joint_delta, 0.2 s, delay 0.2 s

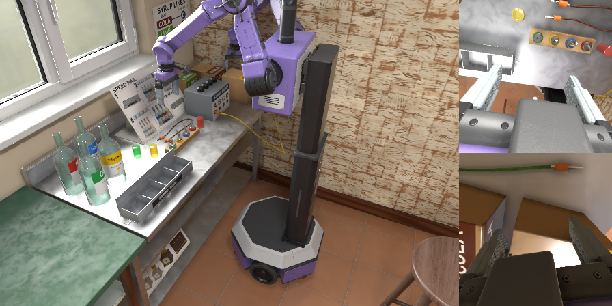R joints 144 30 -15 101 -12 -44 67, 456 -454 930, 0 0 -100, -92 -39 0, 94. L joints 162 -13 -9 113 35 -57 -7, 469 258 1074, 5 0 -100, -9 -100 0, 94. Torso joints 789. Base. Camera -299 1373 1737, 33 -74 -59, -92 -40 -1

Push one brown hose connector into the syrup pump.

R411511521482481578480500 L500500500500500500500500 B500500500
